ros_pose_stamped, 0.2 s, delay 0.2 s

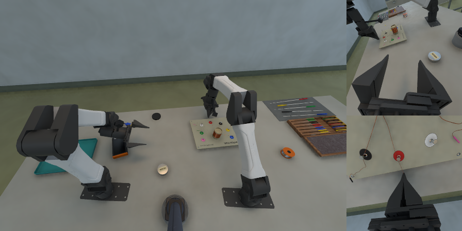R 503 -196 19, 3 4 -100, -16 99 3, 0. L 265 146 129, 6 -94 -33, -90 9 -42, 75. Camera -81 3 645, 68 3 -73, 4 -100 0
right_pose: {position: {x: 0.5034, y: -0.1955, z: 0.0189}, orientation: {x: -0.078, y: 0.997, z: 0.018, w: 0.018}}
right_gripper: {position: 0.0000}
left_pose: {position: {x: 0.2647, y: 0.1462, z: 0.1286}, orientation: {x: 0.452, y: -0.678, z: 0.503, w: 0.288}}
left_gripper: {position: 0.0750}

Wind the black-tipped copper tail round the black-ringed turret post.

right_pose: {position: {x: 0.4900, y: -0.1743, z: 0.0287}, orientation: {x: -0.079, y: 0.993, z: 0.012, w: 0.082}}
left_pose: {position: {x: 0.2645, y: 0.1459, z: 0.1286}, orientation: {x: 0.451, y: -0.679, z: 0.503, w: 0.289}}
